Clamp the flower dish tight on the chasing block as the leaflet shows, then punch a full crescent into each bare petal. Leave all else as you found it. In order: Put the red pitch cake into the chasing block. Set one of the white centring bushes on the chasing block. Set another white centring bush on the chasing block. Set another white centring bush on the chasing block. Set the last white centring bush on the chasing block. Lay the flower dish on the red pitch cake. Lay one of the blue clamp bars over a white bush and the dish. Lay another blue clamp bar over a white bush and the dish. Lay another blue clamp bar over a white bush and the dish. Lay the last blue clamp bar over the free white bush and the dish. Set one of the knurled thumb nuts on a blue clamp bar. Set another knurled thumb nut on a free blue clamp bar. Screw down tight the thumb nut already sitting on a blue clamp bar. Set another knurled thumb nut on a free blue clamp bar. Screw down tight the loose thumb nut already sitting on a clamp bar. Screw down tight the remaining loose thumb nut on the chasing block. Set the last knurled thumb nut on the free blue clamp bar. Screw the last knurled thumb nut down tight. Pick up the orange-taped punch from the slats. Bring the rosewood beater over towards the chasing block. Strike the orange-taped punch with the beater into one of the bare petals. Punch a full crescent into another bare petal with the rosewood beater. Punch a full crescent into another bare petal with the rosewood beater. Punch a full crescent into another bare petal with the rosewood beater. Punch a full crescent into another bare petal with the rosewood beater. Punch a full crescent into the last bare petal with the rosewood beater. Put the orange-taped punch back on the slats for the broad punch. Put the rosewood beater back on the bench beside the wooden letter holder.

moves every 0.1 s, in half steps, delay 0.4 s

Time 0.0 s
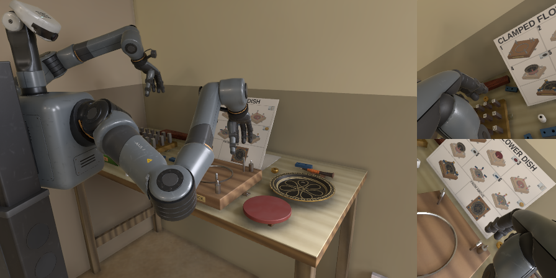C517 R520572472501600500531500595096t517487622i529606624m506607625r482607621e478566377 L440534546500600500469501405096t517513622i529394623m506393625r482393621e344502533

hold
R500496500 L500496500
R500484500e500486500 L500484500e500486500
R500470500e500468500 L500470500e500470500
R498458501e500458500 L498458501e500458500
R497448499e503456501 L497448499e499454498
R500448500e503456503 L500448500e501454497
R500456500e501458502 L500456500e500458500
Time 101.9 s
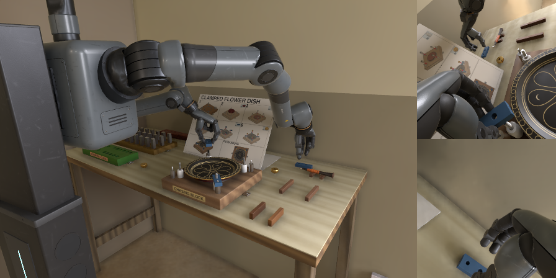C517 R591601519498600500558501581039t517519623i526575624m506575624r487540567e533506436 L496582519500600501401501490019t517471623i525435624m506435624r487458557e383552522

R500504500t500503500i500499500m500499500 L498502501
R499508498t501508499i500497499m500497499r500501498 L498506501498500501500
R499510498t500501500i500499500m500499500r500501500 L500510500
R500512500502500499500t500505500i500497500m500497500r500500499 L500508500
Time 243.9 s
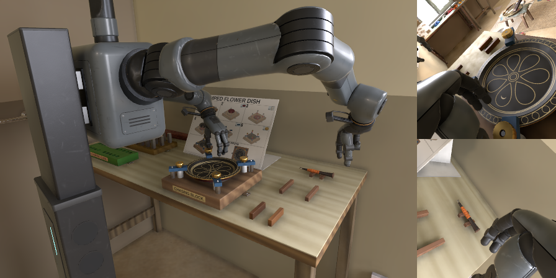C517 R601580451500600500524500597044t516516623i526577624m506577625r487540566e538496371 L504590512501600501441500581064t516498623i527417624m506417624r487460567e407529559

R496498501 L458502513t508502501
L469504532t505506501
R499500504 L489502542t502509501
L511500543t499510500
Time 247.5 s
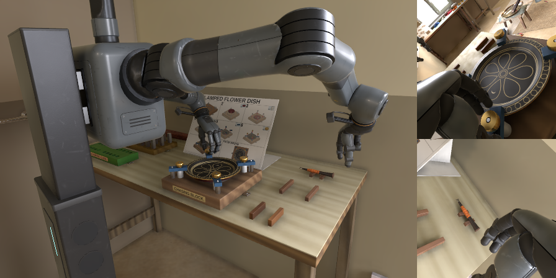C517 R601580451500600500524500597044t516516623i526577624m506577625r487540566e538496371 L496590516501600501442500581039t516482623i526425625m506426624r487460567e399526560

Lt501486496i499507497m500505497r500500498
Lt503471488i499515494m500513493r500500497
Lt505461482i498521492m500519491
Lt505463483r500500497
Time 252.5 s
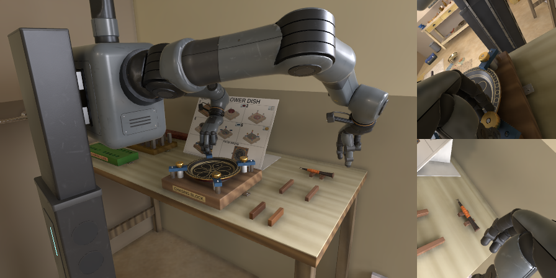C517 R601580451500600500524500597044t516516623i526577624m506577625r487540566e538496371 L496590516500600500540500592023t517475624i525434625m506437624r486457556e424527557

L500500500502480499500t500507500r500503507
L500500500500462500500t500503500m500495500r500501505
L501500502500448500500r500500504
L501500502499440498500m500502501r500500503
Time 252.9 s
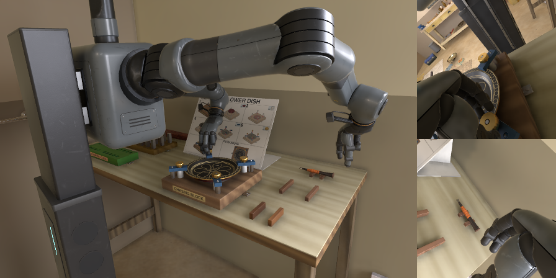C517 R601580451500600500524500597044t516516623i526577624m506577625r487540566e538496371 L495590516500600500540500592030t517478623i526430625m506432624r486457557e424527557

L500500500499438498500t500499500
L499500498500438500500m500501500
L500500500500438500500
L500500500499438498500e449486505
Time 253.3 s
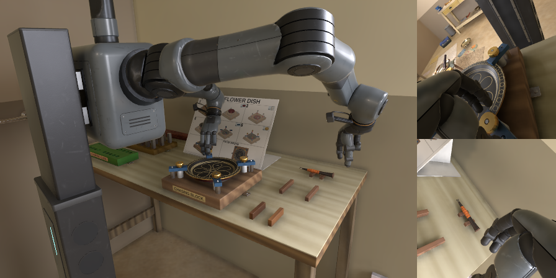C517 R601580451500600500524500597044t516516623i526577624m506577625r487540566e538496371 L495590517500600501516499599045t516484623i526423625m506422624r487460565e418528558

L500500500499446498500
L500500500500460500500
L500500500500478500500
hold
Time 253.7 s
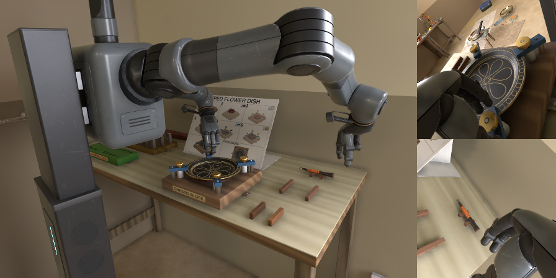C517 R601580451500600500524500597044t516516623i526577624m506577625r487540566e538496371 L495590517500600501470499595044t517484623i526423625m506423625r487460566e406527560

L500500500500498500500
Lt500498500i500504499m500503500
Lt500492500i499510499m500508500
Lt500488500i499513499m500512500
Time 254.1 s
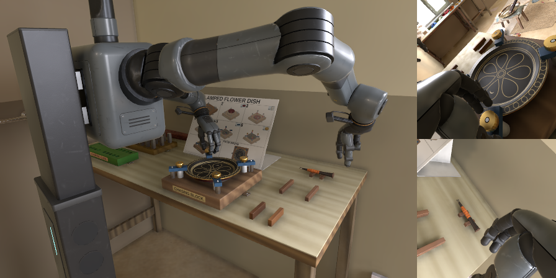C517 R601580451500600500524500597044t516516623i526577624m506577625r487540566e538496371 L496590516500600501442499582044t517484623i526423625m506423624r487460566e400525560

Lt500489500i499511500m500512500
Lt500490500i500504500m500505500
Lt501496499m500502499
Lt502480494i499509497m500509496r500499498
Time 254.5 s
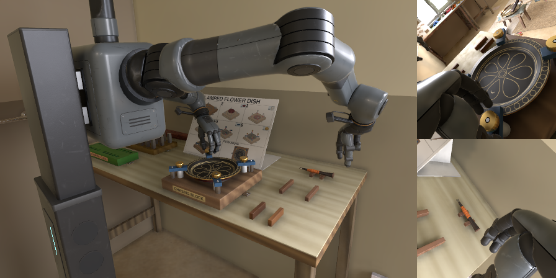C517 R601580451500600500524500597044t516516623i526577624m506577625r487540566e538496371 L496590516500600501442499581038t517481623i526427624m506426624r487460566e399525560

Lt504467486i499517494m500517492r500500497
Lt505463483i498520493m500519491
Lt505462482i498522492m500521490r500500497
Lr500500497
Lr500500497
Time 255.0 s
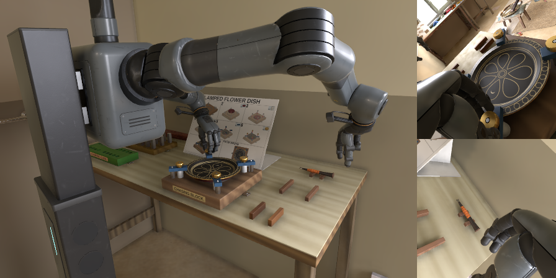C517 R601580451500600500524500597044t516516623i526577624m506577625r487540566e538496371 L496590516500600501442499581022t517473623i525434625m506434625r487460566e399525560

Li498522492m500520491r500500497
L500500500500504500500
L500502500500516500500r500499497
L501502497500528500500
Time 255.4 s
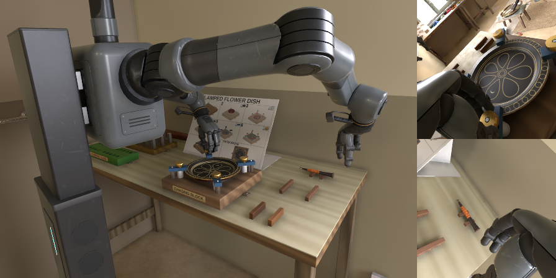C517 R601580451500600500524500597044t516516623i526577624m506577625r487540566e538496371 L496590517500600501442499581019t517471623i525434624m506435624r487460562e399525560

L501502497500536500500
L499502498498538501500t502462482r500499499
L499502498498530501500
L499500498500492500500
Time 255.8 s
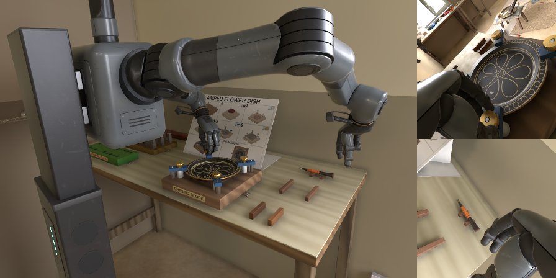C517 R601580451500600500524500597044t516516623i526577624m506577625r487540566e538496371 L496590517500600501446499584019t517471623i525434625m506435624r487459559e400525560

L497500499502482499500
Lt497462482i498523491m500516492r500499499
hold
hold
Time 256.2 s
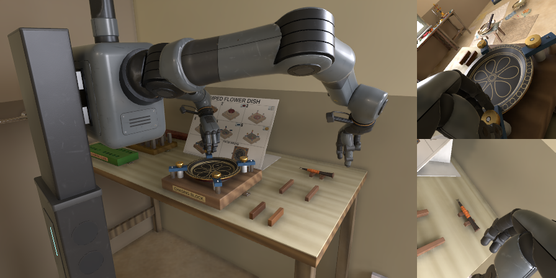C517 R601580451500600500524500597044t516516623i526577624m506577625r487540566e538496371 L496590517501600500467500594019t522471623i525434625m506438624r487458557e406526560

L499500498498516501500
L497500497498530501500
L497500497498536501500
L497500497500536500500t497462482m500518491
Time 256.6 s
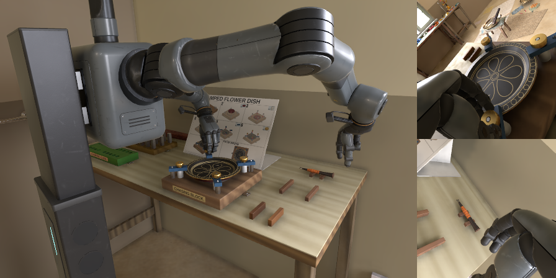C517 R601580451500600500524500597044t516516623i526577624m506577625r487540566e538496371 L496590517501600501459499591019t520471623i525434625m506437624r486457556e404526560

L494500496501530502500
L492500496501520502500i498525491m500515493
L492500496500516500500
L492500496500516500500
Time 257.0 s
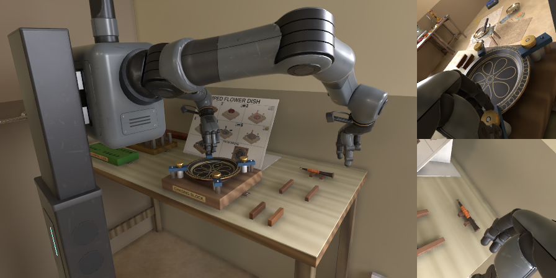C517 R601580451500600500524500597044t516516623i526577624m506577625r487540566e538496371 L496590517501600500474500596019t518471623i525433625m506438624r486457556e407527560

L490500497501514502500
L489500498501516502500t514464483i498526491m500517491
R494496502 L484500503501522502500t515475488m500512494
L486502509501528502500t513480491i498522491m500514493
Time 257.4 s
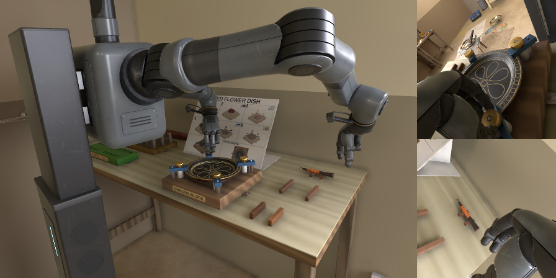C517 R601580451500600500524500597044t516516623i526577624m506577625r487540566e538496371 L497590517501600500488500599017t513470622i525433625m506439624r486457556e411528559

R496496506 L486504509501520502500i498523491m500515493
L487504511t513481490i498524490m500516492
Lt513480490i498524490m500518491
Li498524490
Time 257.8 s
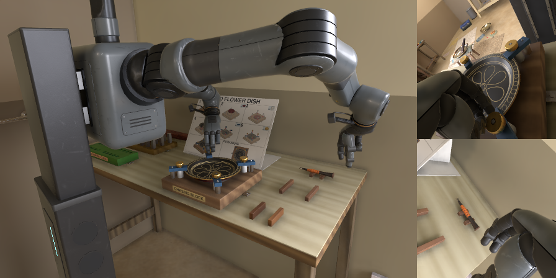C517 R601580450500600500524500597044t516516623i526577624m506577625r487540566e538496371 L498590515502600500501500600000t507452616i525439625m506446622r486457556e415528559

L488504515t511480490i498522491
R497498503 L488492515t509488495i499518493m500514492r500501503
L488480515t510504503i499508497m500505496r500503506e500478506
L491466516503500501500t507520507i501495499m500493499r500501507e498476507
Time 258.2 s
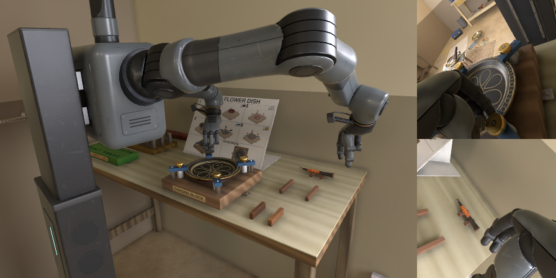C517 R601580450500600500524500597044t516516623i526577624m506577625r487540566e538496371 L497590514502600499510500600000t508449616i525441625m506444624r486457556e417529558

R496498501 L498466511t503527506i501485500m500487499r500501508
R500500500 L501478502t500530505i502482501m500483500
R502502495 L504492499501502502500t502520502i501484501m500485501
R502500493 L503498497
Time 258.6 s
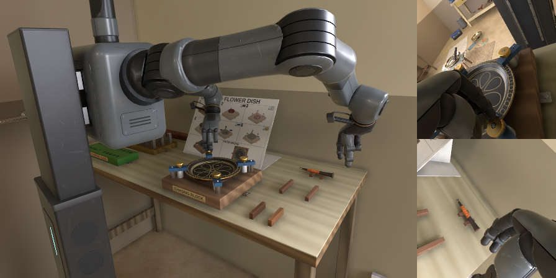C517 R601580451500600500524500597044t516516623i526577624m506577625r487540566e538496371 L496587515501600500510500600000t513450618i524446623m506442625r487459560e416527559

hold
Lm500499500
R499498503
R499500504 L498500501
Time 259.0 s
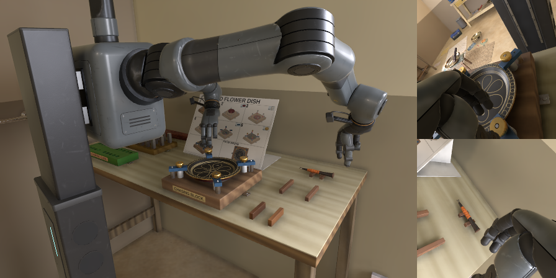C517 R601580451500600500524500597044t516516623i526577624m506577625r487540566e539496371 L496583516500600500511500599038t515481624i526426624m506425625r487459567e416525559

L498500501
L499500503
hold
hold
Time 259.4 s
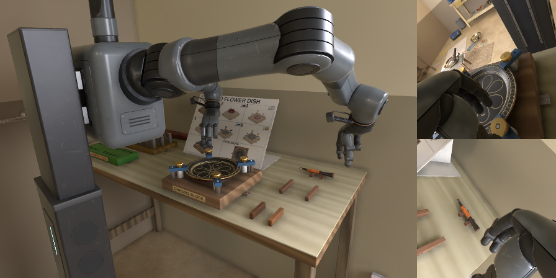C517 R601580450500600500524500597044t516516623i526577624m506577625r487540566e538496371 L496583516500600500511500599044t517483624i526423625m506423625r487459567e417525559

hold
R499512528503506501500t500505500i500496500m500495500 L480492522502480499500t500505500i500495500m500495500
R498524556505514502500 L458484544502460499500t500509500i501491500m500491500
R494532579507518502500i500496500m500495500 L443478562501446497500
R492536592507520502500t500504500i500496500m500495500 L437476573501440497500
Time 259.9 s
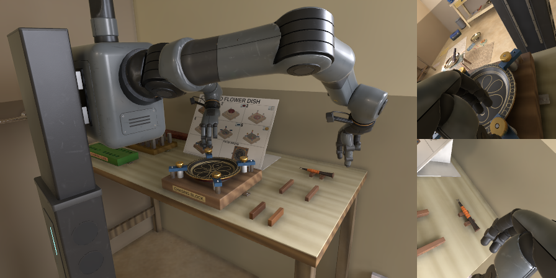C517 R601580451500600500524500597044t516516623i526577624m506577625r487540566e538496371 L496583516500600500511500599044t517483624i526423625m506423625r487459567e417525559

R492542598509522501500t500504500i500496500 L433474576502436499500e378436492
R495542595509524501500i500496500m500498500 L437474573502438499500e387426480
R496542592510524503500t501508499i500497500m500496499r500500499 L441474574502438499500e403422470
R494538593510522503500t500501500i500499500m500500499r500500501 L442476577502436499500
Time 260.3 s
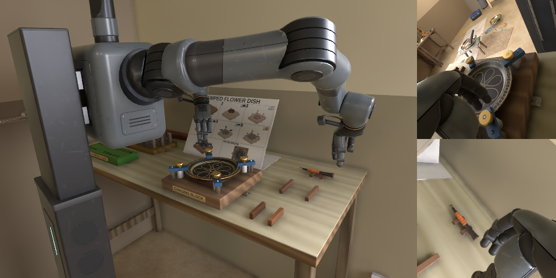C517 R600585463498600503534497594035t516521623i526573624m506571625r487540566e541499376 L487579527501600502480498598059t517491624i527415625m506415625r487459567e402520561

R495534576509518501500t501507499i500497500m500497499r500500499 L445480585502438499500
R497526558506514500500t500498501i500500501m500502501r500500501 L450482594502438499500
R500514530504508499500 L458484597504438499500
R501504510i500501500 L464488597504440501500
